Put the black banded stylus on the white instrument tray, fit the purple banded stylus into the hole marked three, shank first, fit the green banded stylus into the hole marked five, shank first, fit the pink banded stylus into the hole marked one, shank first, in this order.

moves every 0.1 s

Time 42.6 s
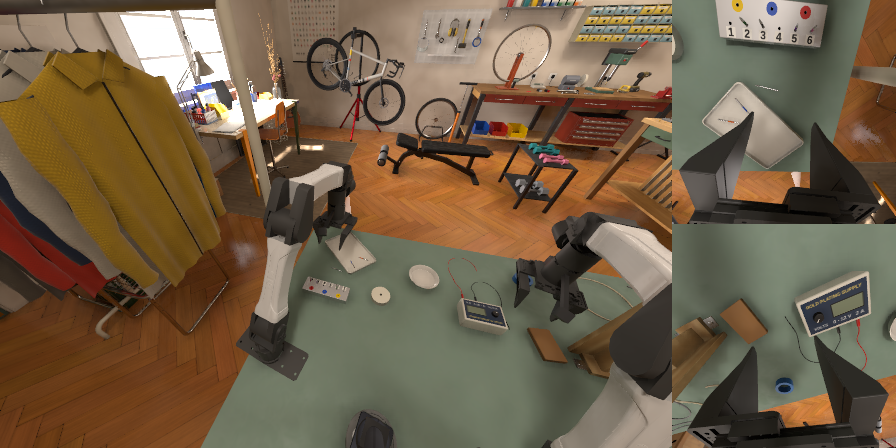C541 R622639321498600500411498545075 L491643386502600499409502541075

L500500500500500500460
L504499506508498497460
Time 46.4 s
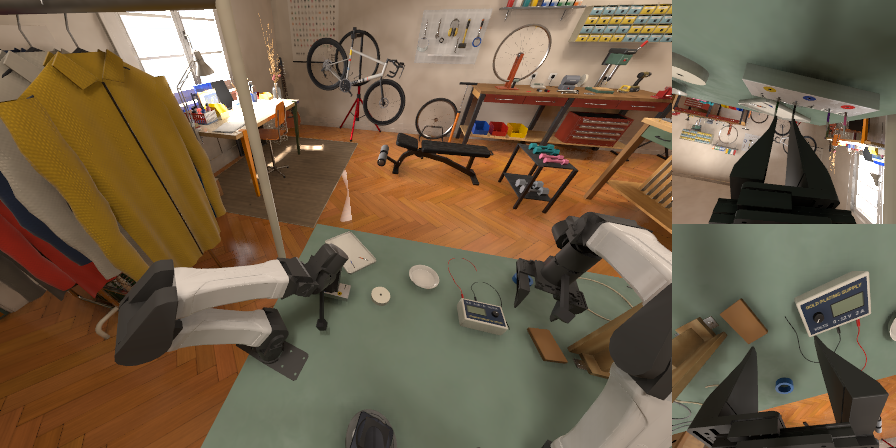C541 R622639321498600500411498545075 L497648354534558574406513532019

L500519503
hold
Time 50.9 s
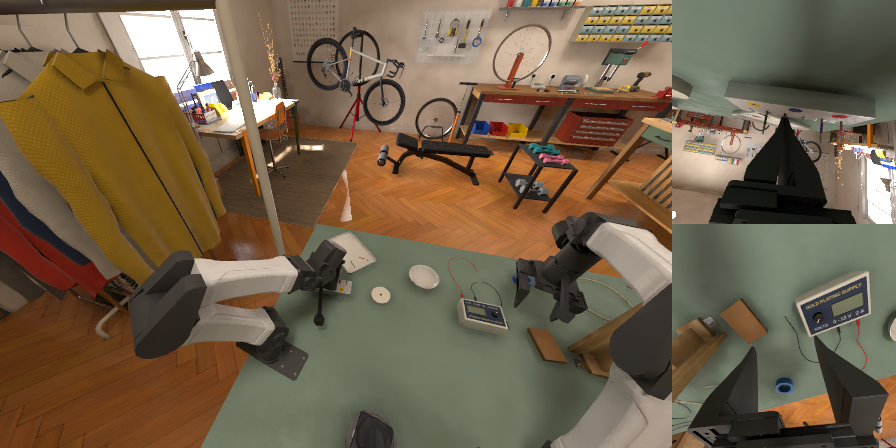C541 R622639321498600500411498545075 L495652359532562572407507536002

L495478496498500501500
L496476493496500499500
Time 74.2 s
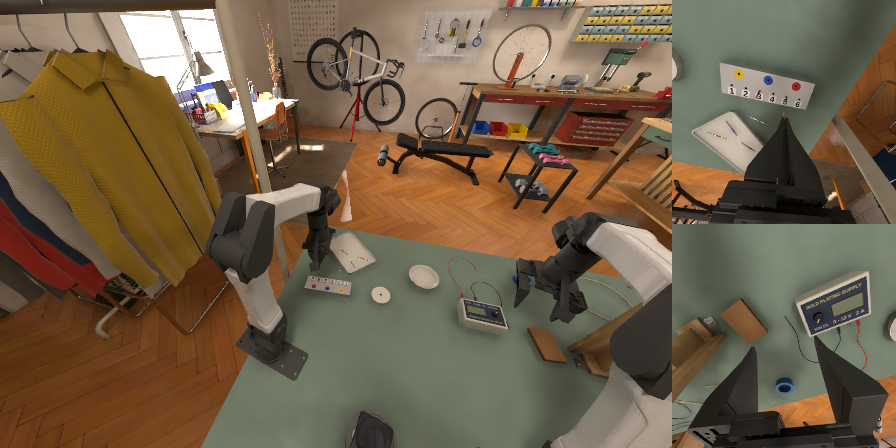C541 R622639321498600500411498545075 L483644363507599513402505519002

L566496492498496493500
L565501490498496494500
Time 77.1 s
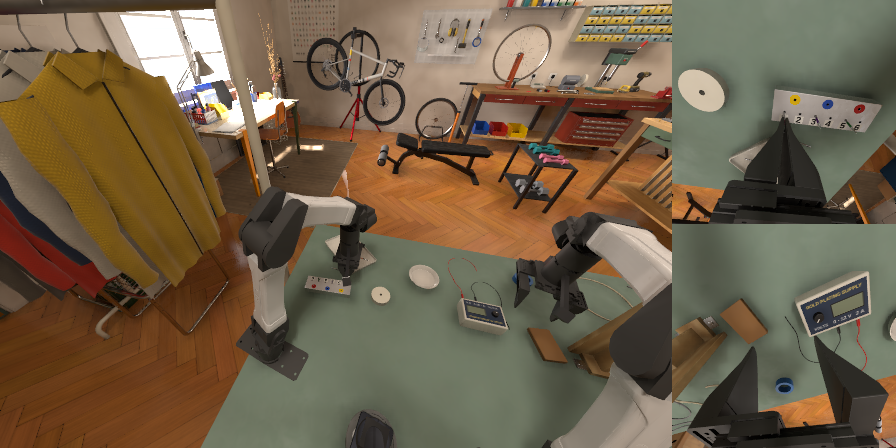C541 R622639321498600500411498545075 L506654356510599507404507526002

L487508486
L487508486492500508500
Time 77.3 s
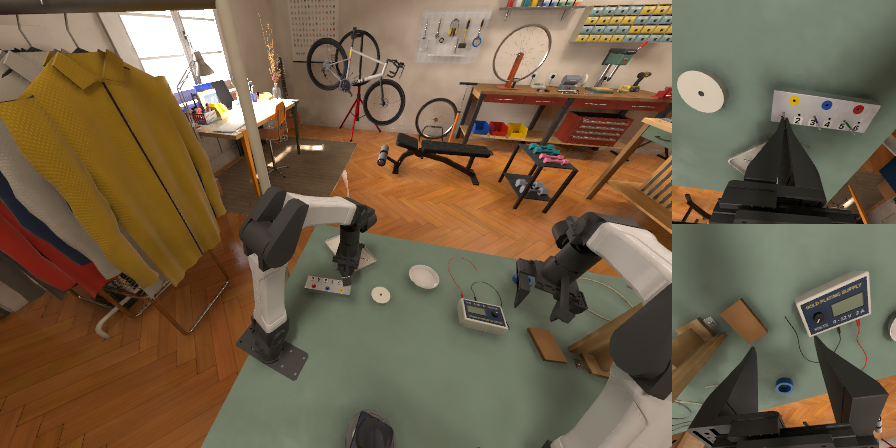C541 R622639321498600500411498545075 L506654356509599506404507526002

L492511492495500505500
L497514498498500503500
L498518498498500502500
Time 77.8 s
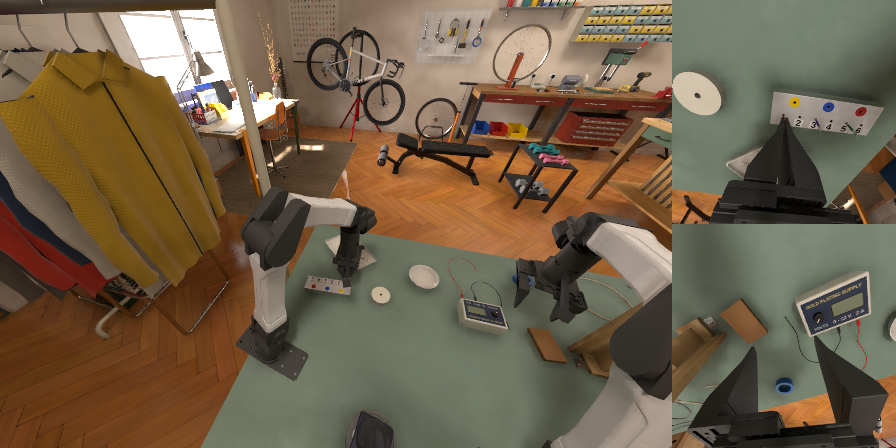C541 R622639321498600500411498545075 L506656356509599506404507526002

L496520497
L497514497498500502500
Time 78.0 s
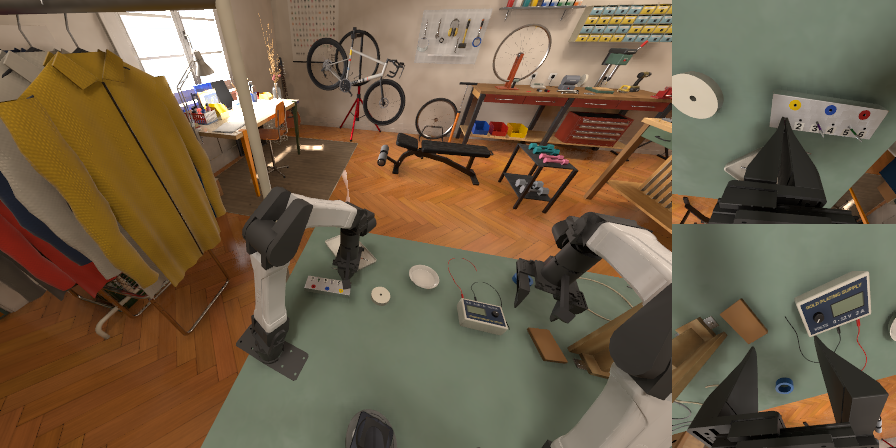C541 R622639321498600500411498545075 L506658356509599506404507525002

L497511497497500503500
hold
L497510497
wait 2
L498507498498500502510
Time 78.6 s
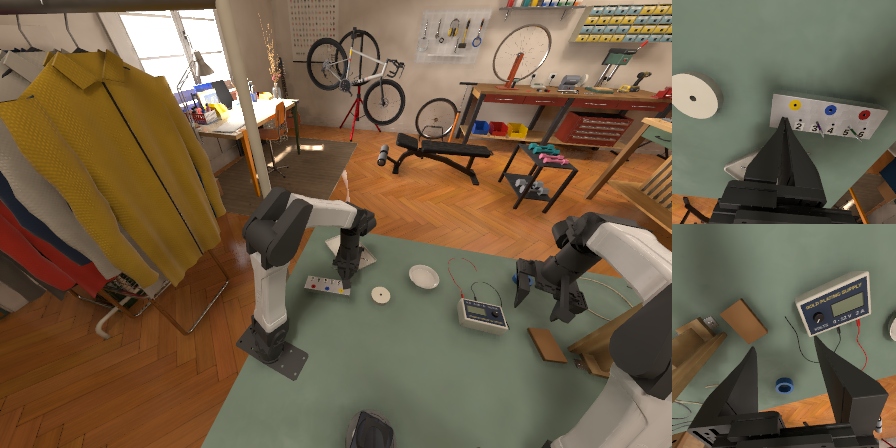C541 R622639321498600500411498545075 L506658356509599506404507525002

L499502499499500501500
L499491498
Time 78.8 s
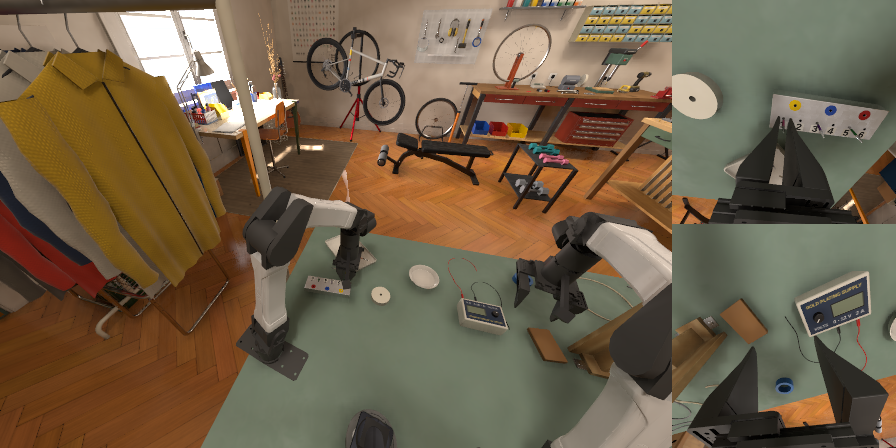C541 R622639321498600500411498545075 L506658356508599506404507525012

L498479497500500500504
L496469496
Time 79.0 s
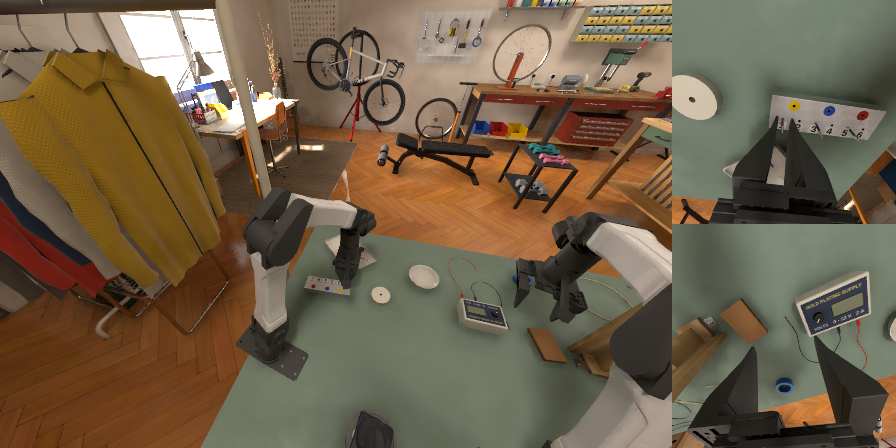C541 R622639321498600500411498545075 L506657356508600505404506525016

L495459496500500500500
L492451495
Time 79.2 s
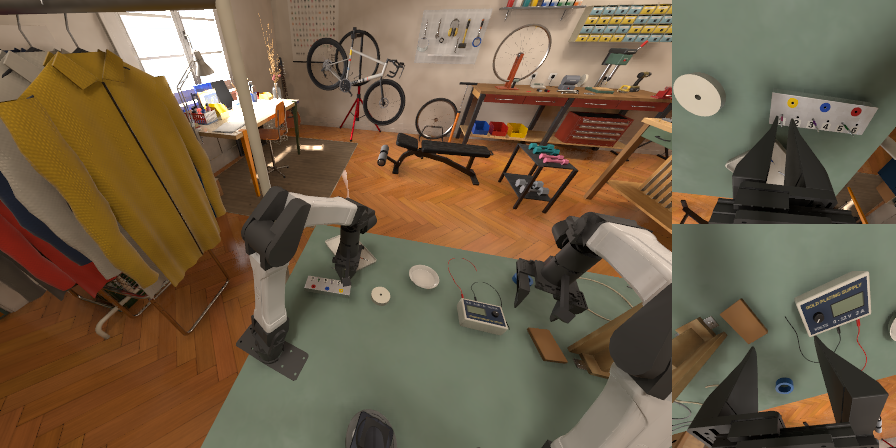C541 R622639321498600500411498545075 L505652355507600505403506525016

L487447492501501499540
L481449487501501499540
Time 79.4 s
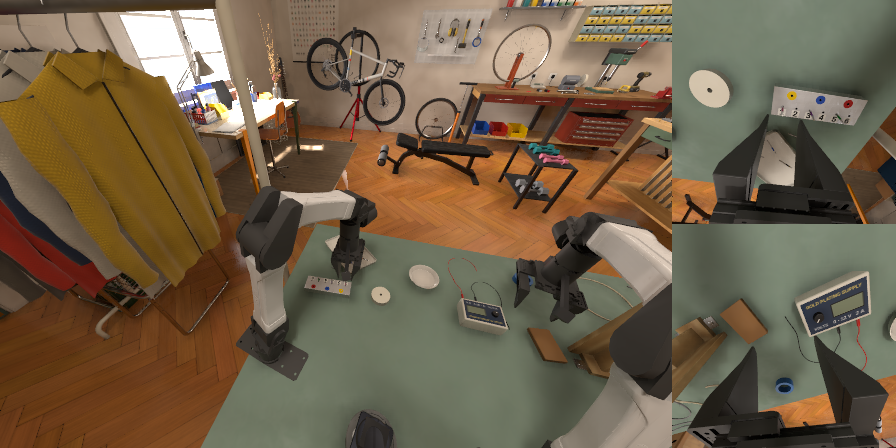C541 R622639321498600500411498545075 L505646355509599506404507525050

L476454482501501500522
L474466480500501501500
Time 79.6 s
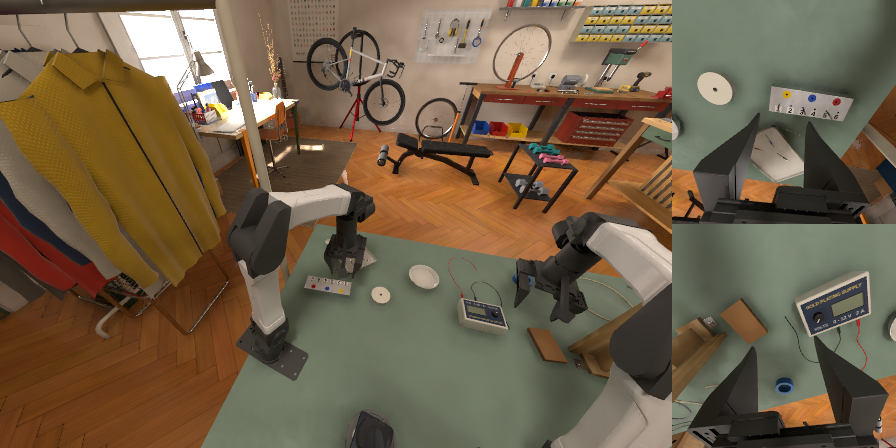C541 R622639321498600500411498545075 L502640353509599507404507525061

L475477481499501502500
L481487485
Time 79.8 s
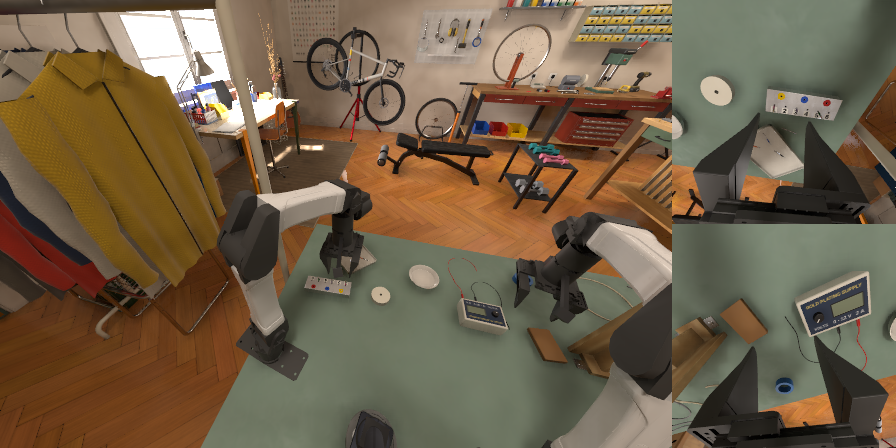C541 R622639321498600500411498545075 L500636351510599507404507526061

L485494490
hold
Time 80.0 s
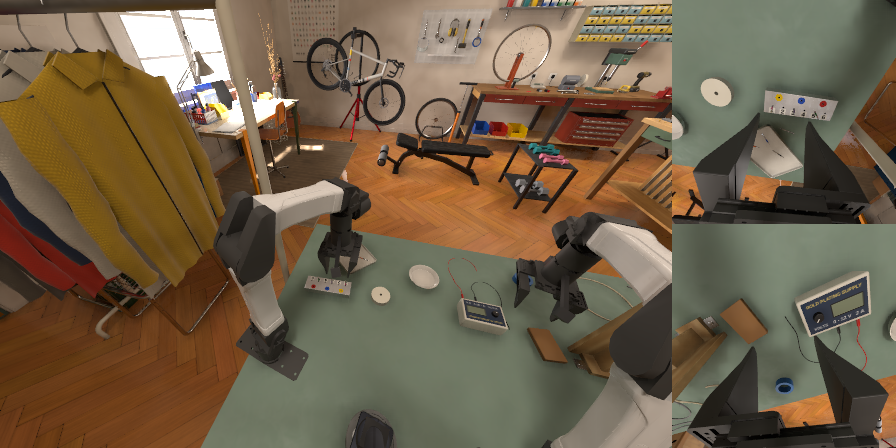C541 R622639321498600500411498545075 L499636350509599507404507526061

hold
hold
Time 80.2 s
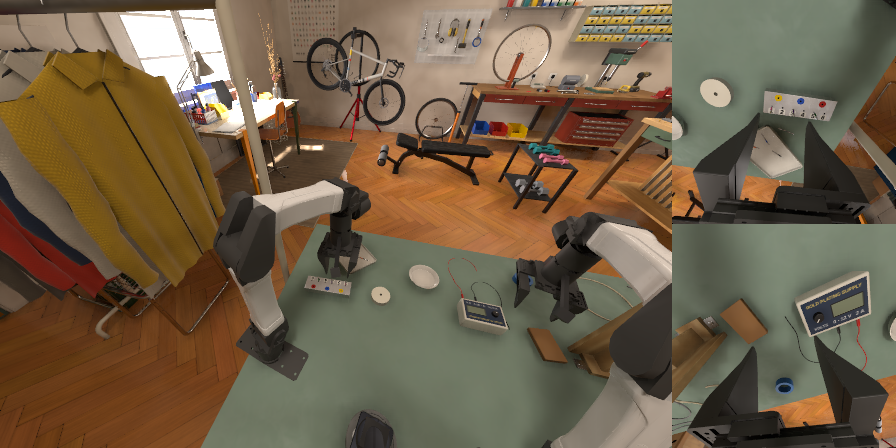C541 R622639321498600500411498545075 L499636350509599507404507526061

L492499495499500501500
hold
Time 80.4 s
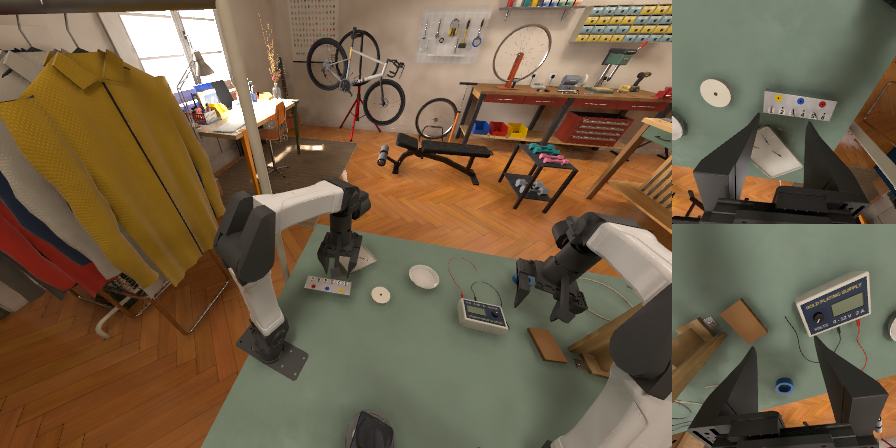C541 R622639321498600500411498545075 L499636350509599507404507526061

hold
hold
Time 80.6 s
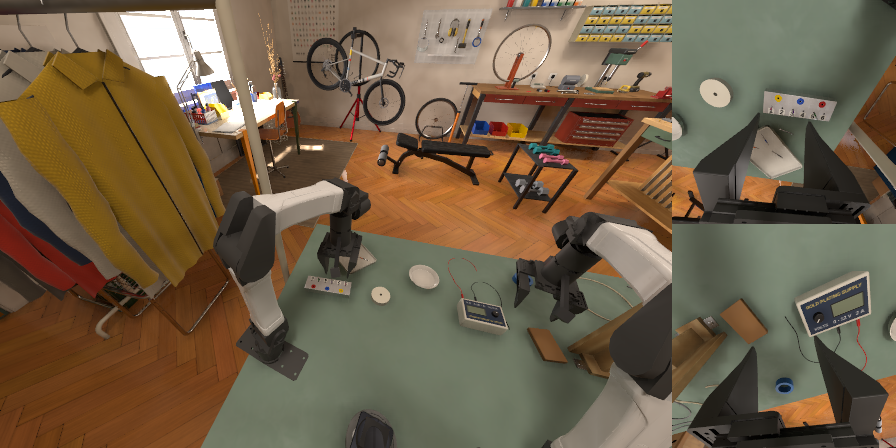C541 R622639321498600500411498545075 L499636350509599507404507526061

hold
hold
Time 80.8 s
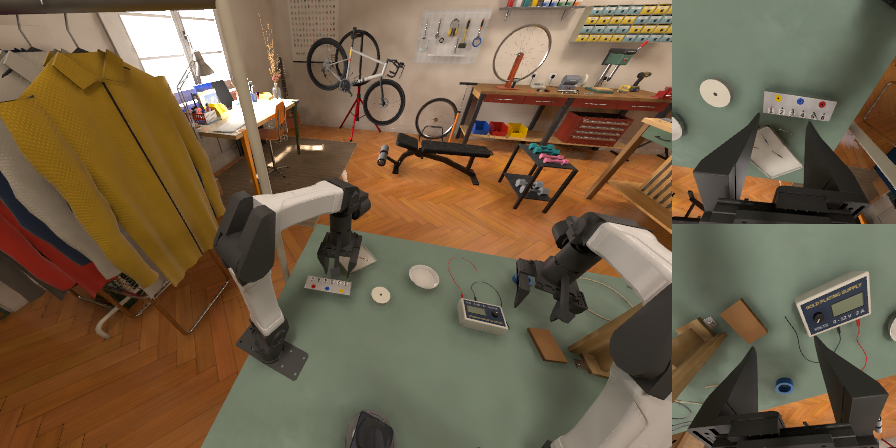C541 R622639321498600500411498545075 L499636350509599507404507526061

done
